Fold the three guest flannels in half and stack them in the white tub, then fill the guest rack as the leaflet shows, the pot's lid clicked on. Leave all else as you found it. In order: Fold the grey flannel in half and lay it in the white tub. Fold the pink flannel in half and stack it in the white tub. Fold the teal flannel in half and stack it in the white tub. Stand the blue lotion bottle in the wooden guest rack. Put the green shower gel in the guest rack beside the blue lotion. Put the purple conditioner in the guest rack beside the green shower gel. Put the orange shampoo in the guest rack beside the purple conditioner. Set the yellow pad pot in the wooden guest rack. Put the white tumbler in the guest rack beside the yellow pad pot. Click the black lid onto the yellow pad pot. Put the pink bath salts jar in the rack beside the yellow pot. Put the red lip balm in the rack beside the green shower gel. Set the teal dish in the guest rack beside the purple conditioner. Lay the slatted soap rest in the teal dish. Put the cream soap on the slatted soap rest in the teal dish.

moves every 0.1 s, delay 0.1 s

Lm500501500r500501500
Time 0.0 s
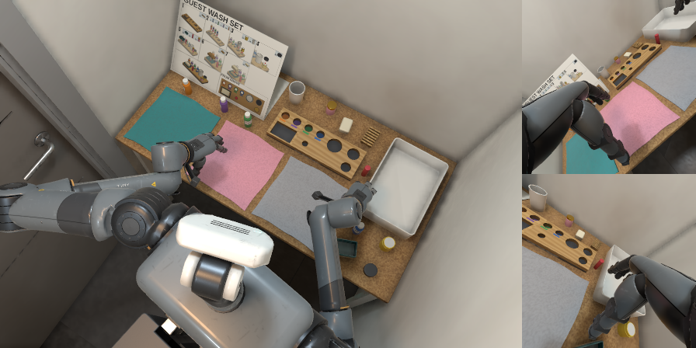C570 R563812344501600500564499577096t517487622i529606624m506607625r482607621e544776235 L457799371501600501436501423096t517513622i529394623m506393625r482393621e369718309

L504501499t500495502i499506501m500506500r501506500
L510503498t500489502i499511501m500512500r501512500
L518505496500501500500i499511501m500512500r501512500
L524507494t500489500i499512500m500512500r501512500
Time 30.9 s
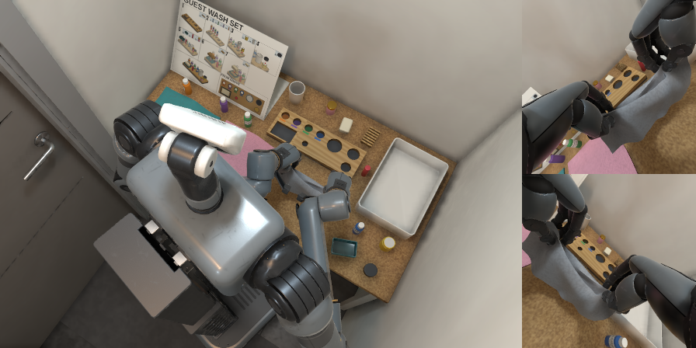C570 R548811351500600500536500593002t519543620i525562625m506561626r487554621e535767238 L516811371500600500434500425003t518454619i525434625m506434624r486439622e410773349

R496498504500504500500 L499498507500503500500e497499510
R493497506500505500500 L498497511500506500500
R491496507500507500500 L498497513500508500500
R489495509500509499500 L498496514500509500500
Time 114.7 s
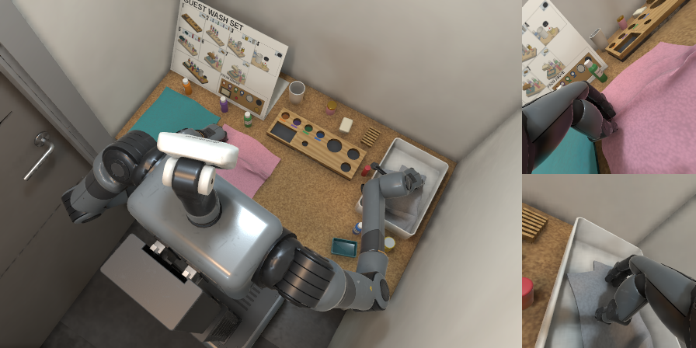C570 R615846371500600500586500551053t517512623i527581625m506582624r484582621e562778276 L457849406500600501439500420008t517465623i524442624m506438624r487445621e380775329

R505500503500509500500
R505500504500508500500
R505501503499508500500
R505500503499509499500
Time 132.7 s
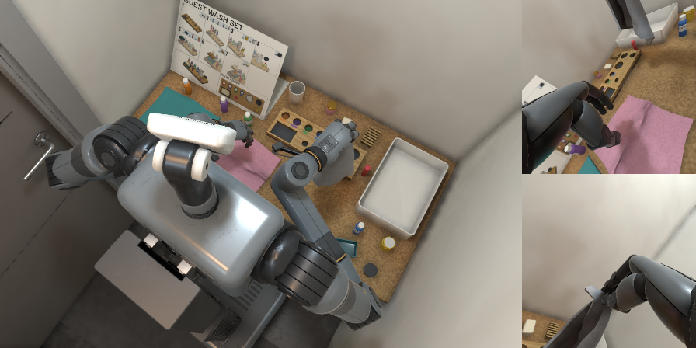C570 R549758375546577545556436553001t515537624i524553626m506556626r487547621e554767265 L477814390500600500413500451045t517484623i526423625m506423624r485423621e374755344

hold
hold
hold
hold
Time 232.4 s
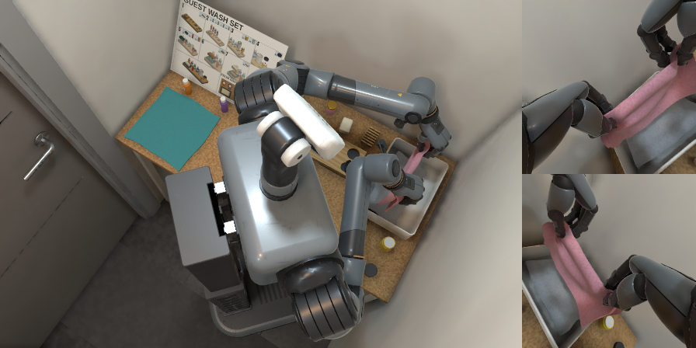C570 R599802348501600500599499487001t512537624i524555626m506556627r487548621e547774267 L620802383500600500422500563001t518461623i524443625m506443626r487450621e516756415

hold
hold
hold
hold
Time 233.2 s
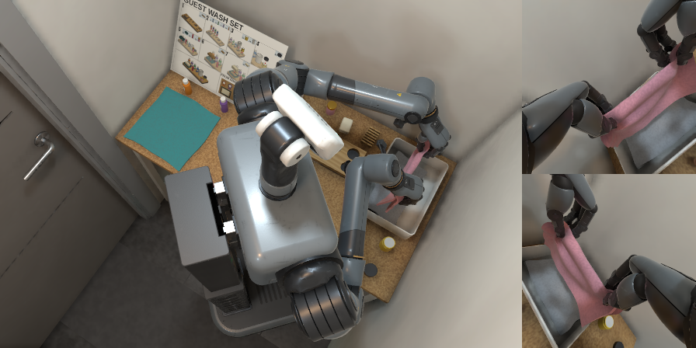C570 R599802348501600500599499487001t512537624i524555626m506556627r487548621e547774267 L621802383500600500423500563001t518461623i524443625m506443626r487450621e516756415

hold
hold
R502500499500500498500 L502500499499500498500
R506500498499500495500 L506501498497500496500
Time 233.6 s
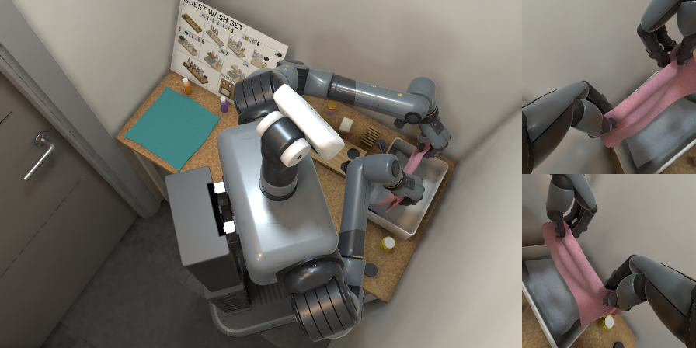C570 R599802348501600500599499487001t512537624i524555626m506556627r487548621e547774267 L621802383500600500423500563001t518461623i524443625m506443626r487450621e516756414

R509501497498501493500 L509501498495500494500
R511502496498501491500 L511501497494500493500
R513502495499501489500 L513502497493500491500
R514502495499501487500 L515502496492500490500
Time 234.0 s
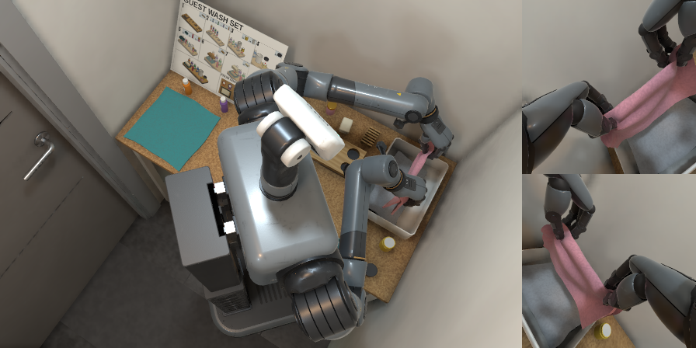C570 R603802347511599498598489486001t512538624i524555626m506557627r487548621e549774266 L625802382508599493423511563001t518460623i524442625m506443626r487450621e515758413

R515502495498502487500 L515502495492500490500
R515502495498502487500 L515502495492500490500
R515503495498501487500 L516503495491500489500
R515505494498501487500 L515504494491500489500
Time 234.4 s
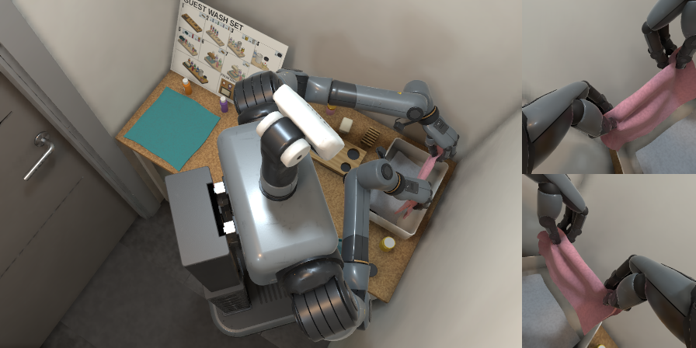C570 R611803345529595495594470484001t512538624i524555626m506557627r487548621e551773264 L632803380523596482426529560001t518460623i524442625m506443626r487450621e516760410

R515506493498502487500 L515505494492500490500
R514507492498502488500 L514507493492500490500
R513508492498502488500 L514508492492500490500
R513509492498502488500m500483491 L513509492493500491500
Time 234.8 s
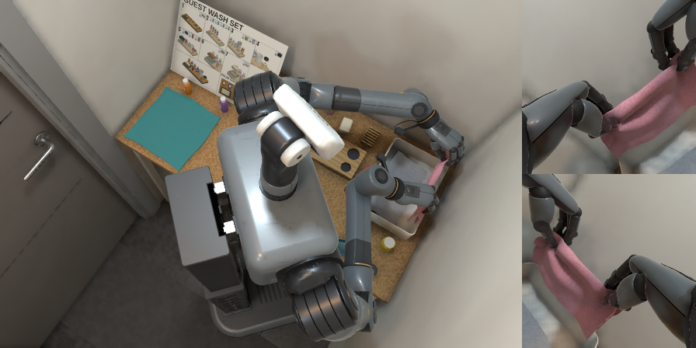C570 R618806341549587490585450483001t512538624i524555626m506557627r487548621e554772262 L639806376538587468433550555001t518460623i524442625m506443626r487450621e519763403

R511511493498502489500 L512510493493500492500
R509512494498501491500 L510512494494500493500
R506514496498501493500e504498504 L507514496496500494500
R504516497499501495500 L503516498497500495500
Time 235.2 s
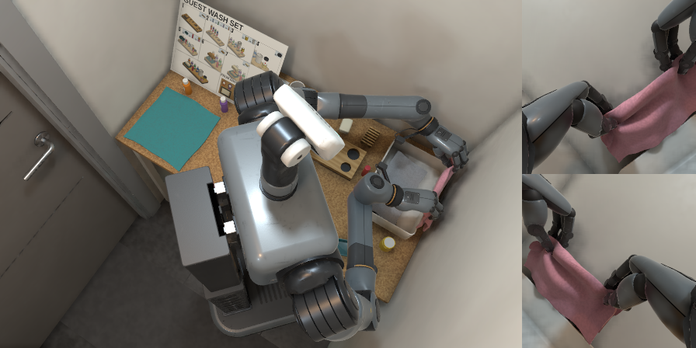C570 R623810338561578486576437483001t512539624i524555626m506558628r487548622e556771263 L645810373548578460439562549001t518460623i524442625m506443626r487450621e525765396

R500517500 L499517500
R497517502 L497517501
R494517503500500501500 L495516503
R492517505500500502500 L492516504501500501500
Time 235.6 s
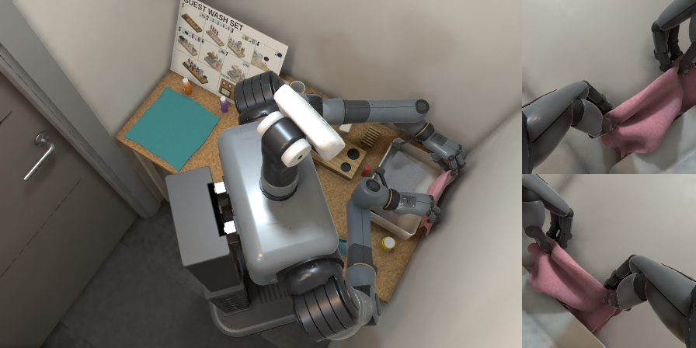C570 R624817338564576485574435483001t512539624i524555626m506558628r487548622e555771266 L645817373551576459441565548001t518460623i524442625m506443626r487450621e527765393

R490516506501500503500 L491516505502500503500
R489514506501500504500 L490515506503500503500
R490512505501500504500 L490513506503500503500
R492511505501500503500 L491511505502500503500
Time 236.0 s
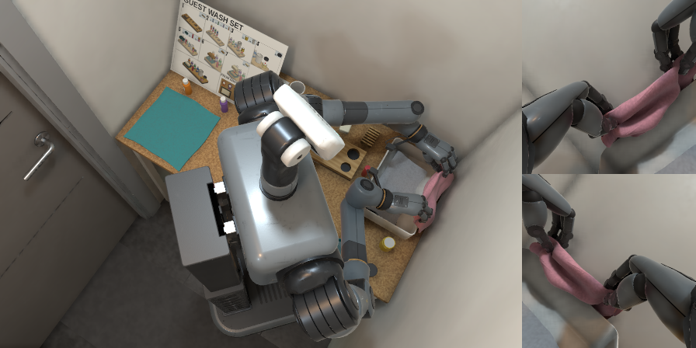C570 R620824341561578486576438482001t512539624i524555626m506558628r487548622e552772270 L641824375548578461439562550001t518460623i524442625m506443626r487450621e526766393

R494508504501500503500 L494508504
R496505502 L496505503501500501500
R498502501 L498502501
hold
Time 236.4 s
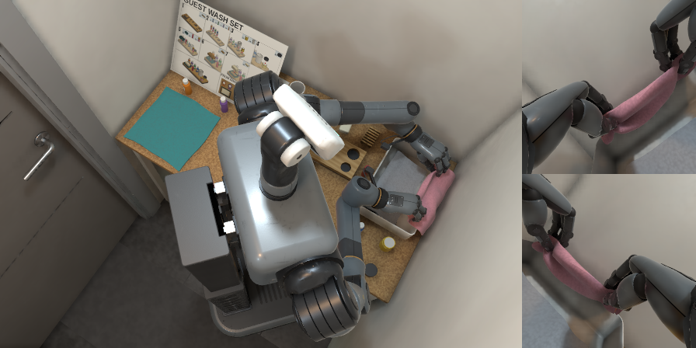C570 R617828342557581487579441481001t512539624i524555626m506558628r487548622e550772271 L638828377546581463437559551001t518460623i524442625m506443626r487450621e525766394

hold
R500500500 L500500500
R499501500500500501500 L499501501501500501500
R497503501500500503500 L498503501502500502500
R495505502501500504500 L495505502502500503500
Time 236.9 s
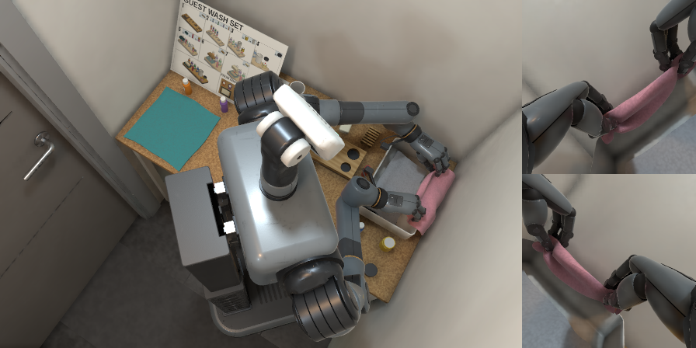C570 R617828342556581487579442481001t512539624i524555626m506558628r487548622e550772272 L638828377545582464437558551001t518460623i524442625m506443626r487450621e524766394

R494506503501500505500 L494506503503500504500
R493508504501500506500 L493508504504500505500
R492509504502500507500 L492509504504500505500
R492509504502499507500 L492509504505500505500
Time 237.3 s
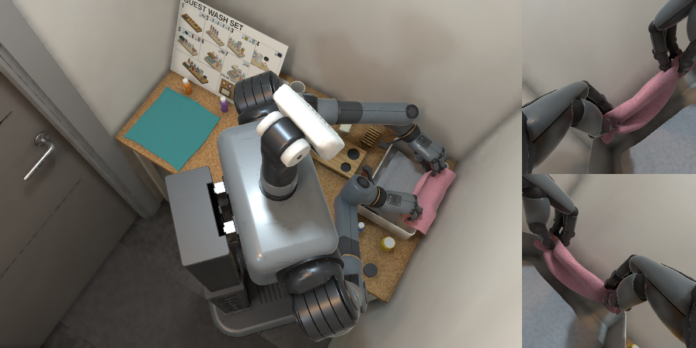C570 R614832344550586488584449480001t512539624i524555626m506558627r487548622e548773273 L635832379540586468433551554001t518460623i524442625m506443626r487450621e522766396

R492508505502499507500 L492508504505500505500
R491507505502499507500 L492508504505500506500
R491506505501499507500 L491507505505500506500
R491506505501499507500 L491507505505500506500t504467483e495497509
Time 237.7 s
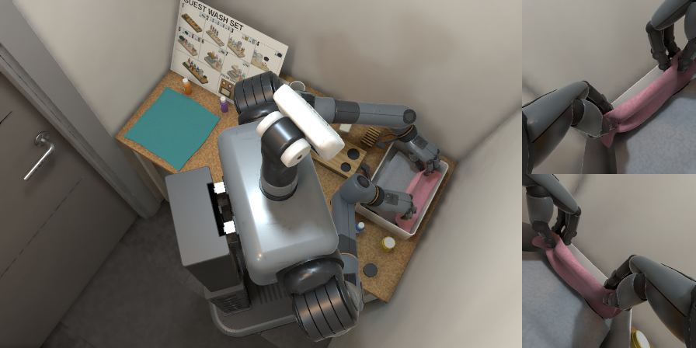C570 R610835346540591491589459480001t512538624i524555626m506557627r487548621e546773273 L631835381532591474429541557001t518460623i524442625m506443626r487450621e520766398

R491506506502499507500 L490506506505500506500
R490506506502499507500 L490505506505500505500r500501500
R490505505501499507500e500500500 L490505506504500505500
R490504505501499507500 L490505506504500506500
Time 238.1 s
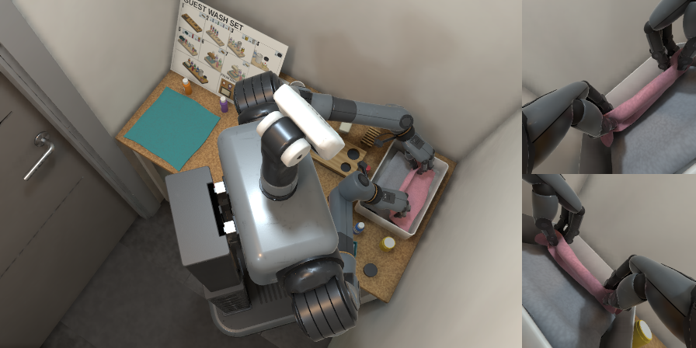C570 R605838349531595494593469481001t512538624i524555626m506557627r487548621e545774273 L627838383525595481426531560001t518460623i524442625m506443626r487450621e518765401

R491504506502499507500 L490504505505501506500
R491503506502500507500 L491503505504501505500
R492502505501500505500 L493502505503500503500
R494501503500500503500 L495502504502500502500
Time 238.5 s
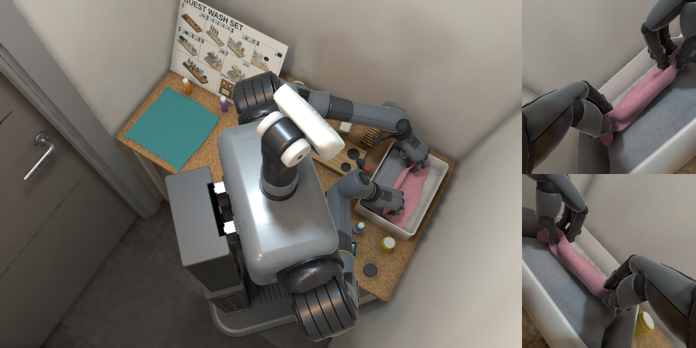C570 R601840351521598496596478481001t512538624i524555626m506557627r487548621e544774274 L622840386517598486424522562001t518460623i524442625m506443626r487450621e516765403

R496501502500500502500 L496501503502500502500
L498500501
R500501500500500501500
hold
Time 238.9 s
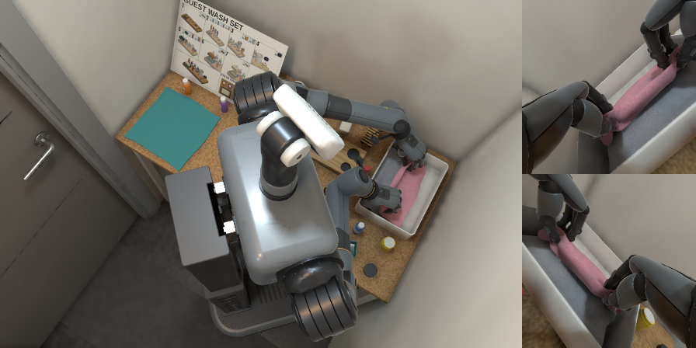C570 R600840352519598496596480481001t512538624i524555626m506557627r487548621e543774275 L621840387515598488424519562001t518460623i524442625m506443626r487450621e515765404

L500500500
hold
Rt508532485i499482491m500488493r500503500 Lt503473487i499516493m500510495r500497500
Rt506511495i500497497m500499497r499508500 Lt500492496i500503497m500499497r499489500
Rt505490499i501511499m500510498r498517501 Lt499511500i501491500m500489499r499484501
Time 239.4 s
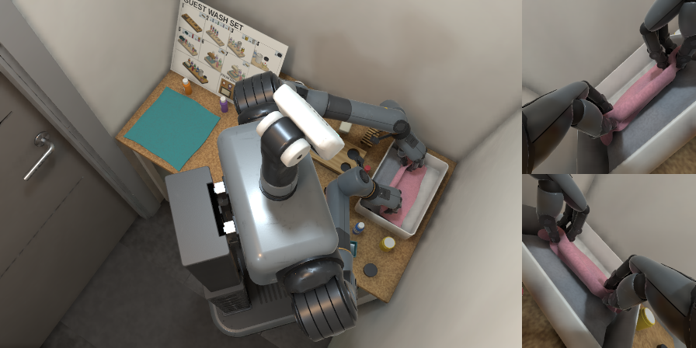C570 R600840352519598496596481481002t512538624i524556625m506558626r487551621e543774275 L621840387515598488424519562002t518461623i525442625m506442626r487447621e515765404

Rt505485500i501514500m500512499r498518500 Lt499516501i501488500m500488499r498483500
Rt504482500i501515499m500512499 Lt499519501i501488501m500489500
Rt501490501i501509500m500506500r499507499 Lt500511500i501494500m500495500
Rt500497500i500502500m500501500 Lt500503500m500499500
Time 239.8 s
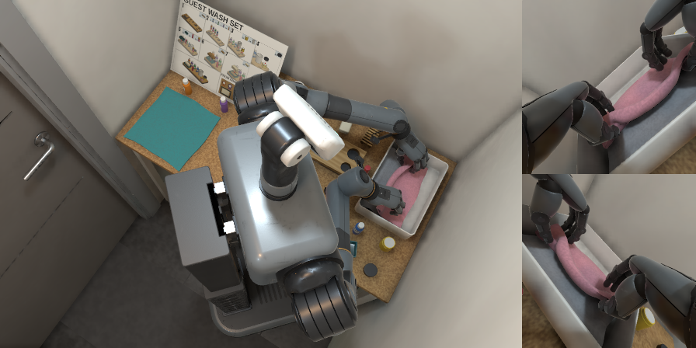C570 R600840352519598496596481481032t517522623i526571624m506571625r485569621e543774275 L621840387515598488424519562032t517478624i526429625m506429625r485430621e515765404

Li500501500
hold
Rt500501500 Lt500499500
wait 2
R498498501500500501500 L498498501500500501500
R496496502501499502500 L496496502501500502500
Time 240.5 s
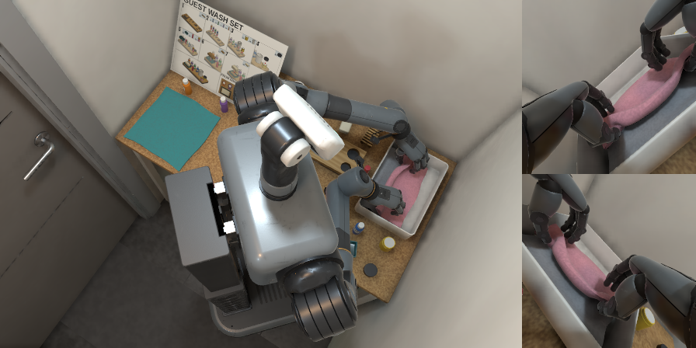C570 R599840352518598496596482481030t517523624i526570625m506570625r485570621e543774275 L621840387514598488424519562030t517477624i526430625m506430625r485430621e515764404

R493494504501499503500 L493494504502500503500
R492492504501498504500 L491493504503500503500
R491489506501498505500 L490491505503500504500
R491489506500498505500 L490489506503500504500
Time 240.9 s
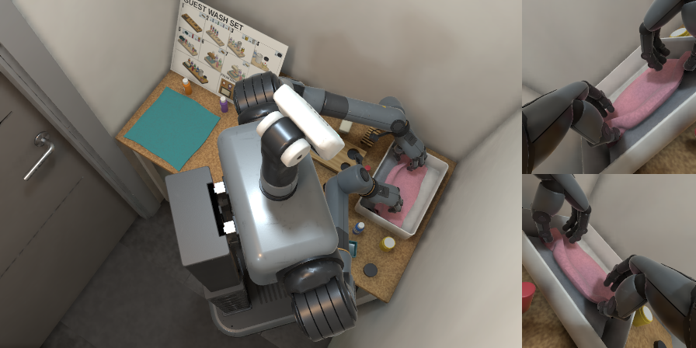C570 R596837354512599498598487483030t517523624i526570625m506570625r485570621e542774274 L617837389510599492423513563030t517477624i526430625m506430625r485430621e512764407

R491488506500497505500 L491488506503500503500
R492487505501497504500 L493488504503500503500
R494486503501497503500 L494486504502500503500
R496486502500497502500 L496485503501500502500
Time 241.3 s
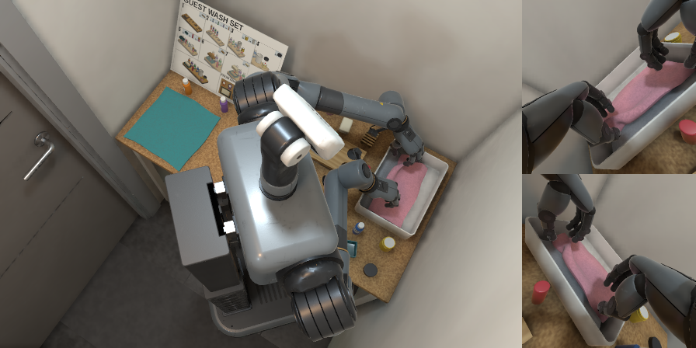C570 R592831357506600500599494487030t517523624i526570625m506570625r485570621e541775273 L613831391505600496423507563030t517477624i526430625m506430625r485430621e508762410

R498485501500497502500 L498485501501500502500
R499484501500498502500 L500484500501500502500
R501483500500499502500 L501484500501500501500
R502483499500499501500 L502484499501500501500
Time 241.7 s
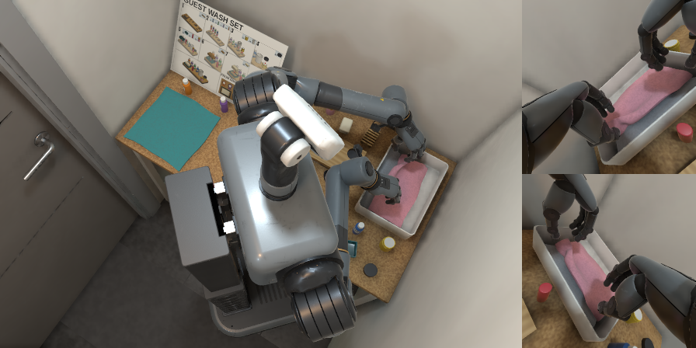C570 R592824357504600500600496491030t517523624i526570625m506570625r485570621e541775272 L613825392503600498422504563030t517477624i526430625m506430625r485430621e507760412

R502483498500498501500 L502483498501500501500
R502483498e505499497 L502482498501500501500
R503483498500499501500 L502483499501500501500
R503484499500499502500 L503483499501500501500
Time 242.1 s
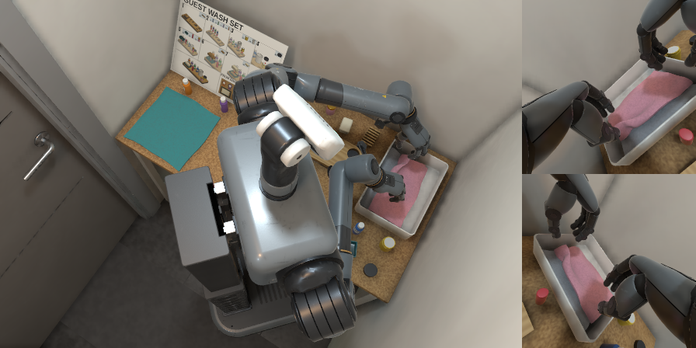C570 R593817356502600500600498493030t517523624i526570625m506570625r485570621e543775271 L614817391501600499422502563030t517477624i526430625m506430625r485430621e508759414

R502486499500499502500 L503485499
R502487500500499501500 L502488499500500501500
R501491500 L501491499
R500494499 L501494499
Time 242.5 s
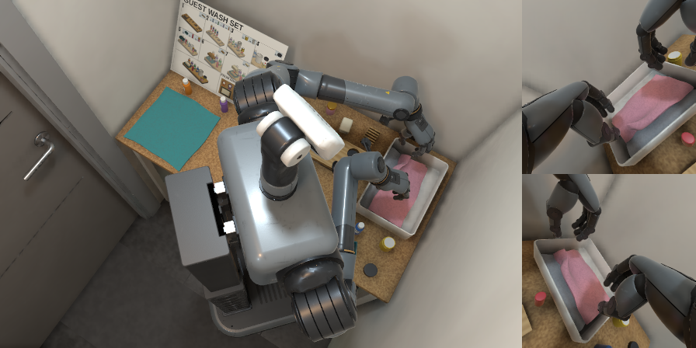C570 R593812356500600500600500494030t517523624i526570625m506570625r485570621e543775271 L614812391500600500422501563030t517477624i526430625m506430625r485430621e509758415

R500497499 L500497499
hold
hold
hold
L503503499t500495500i499506500m500505500r500505500
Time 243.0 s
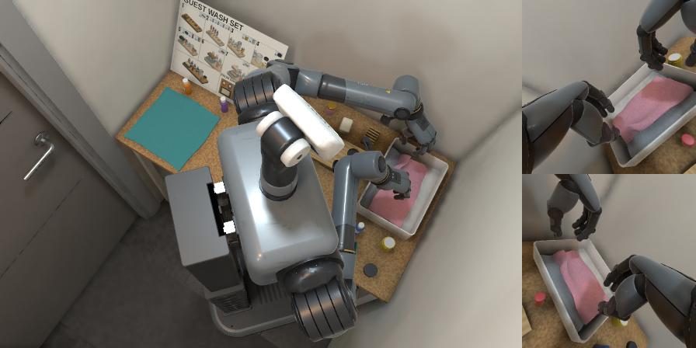C570 R593811356500600500600500494030t517523624i526570625m506570625r485570621e543775271 L615811391500600500422501563030t517477624i526430625m506430625r485430621e509757415

L506507498
L509510496501499500500t500495500i499506500m500505500r500505500
L511514494501498500500t500496500i499507500m500505500r500506500
L513516493500498500500t500496500i499506500m500505500r500506500
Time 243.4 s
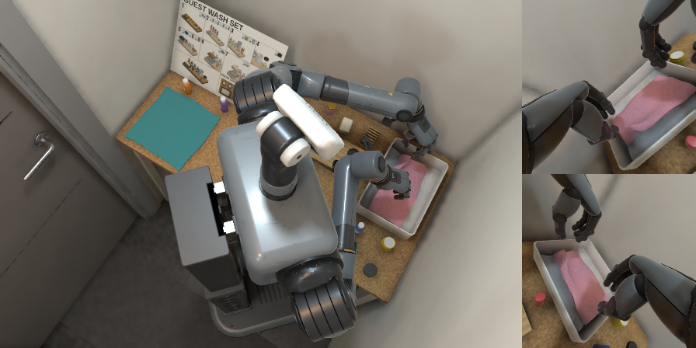C570 R593811356500600500600500494030t517523624i526570625m506570625r485570621e543775271 L617814389500600500422500562019t517472624i525436625m506435625r486435621e513759413

L515517492500498500500t500496500i499506500m500505500r501506500
L515519493t500496500i500503499m500505500r500504500
L514519494500499500500t500495500m500504500
L513520494500498499500t500499500m500501500
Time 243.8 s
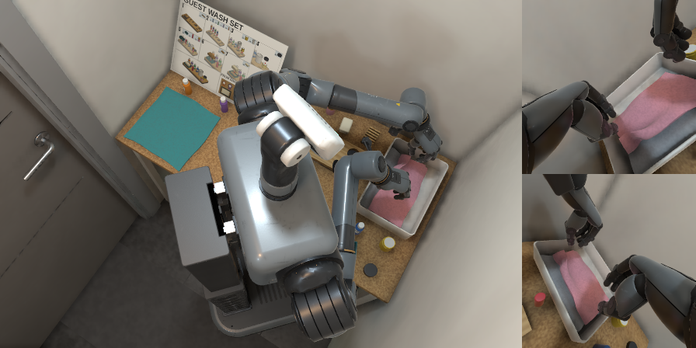C570 R593811356500600500600500494030t517523624i526570625m506570625r485570621e543775271 L624823386499600500420500560008t517467624i524443625m506441625r486442621e520760408

L511521494t500494498i500503499m500501499
L508522496t500498500i500500501m500501500
L507522497t500495499i500501500m500502500
L505521497t501491497i500504498m500503499
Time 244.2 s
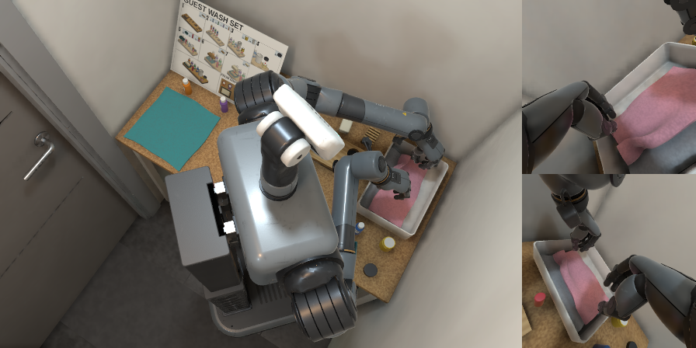C570 R593811356500600500600500494030t517523624i526570625m506570625r485570621e543775271 L628832384500600500419500559003t517463623i524444625m506443624r486442621e525761402

L504517498t500501501i500499500m500499500
L502513499m500499500
L501508499
L501503500
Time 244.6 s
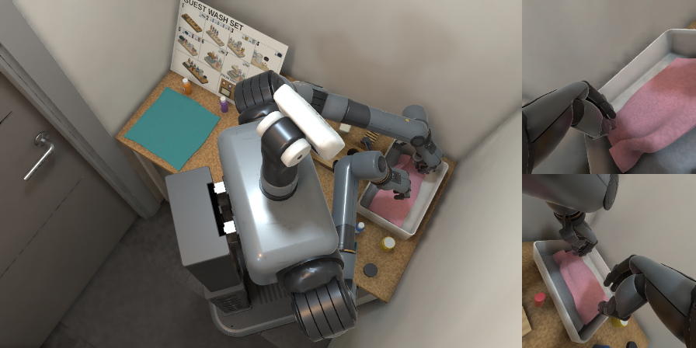C570 R593811356500600500600500494030t517523624i526570625m506570625r485570621e543775271 L630839384500600500419500559003t517463624i524443625m506443624r486442621e528761399

hold
L500500500
hold
hold
L498500501500500501500
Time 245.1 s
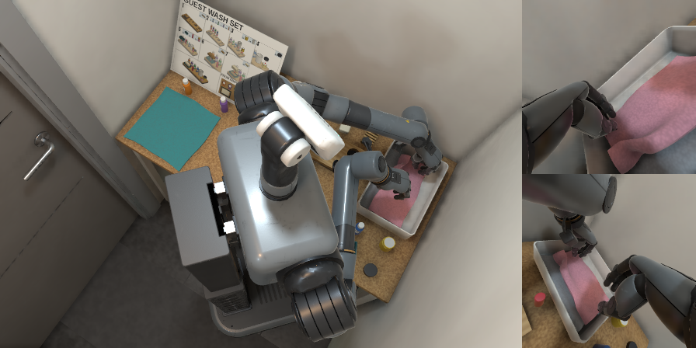C570 R593811356500600500600500494030t517523624i526570625m506570625r485570621e543775271 L630840384500600500419500559004t517464624i524443625m506443624r486442621e529761399

L496501502501500501500
L494501503502500502500
L493501504502500502500
L492501505502500503500
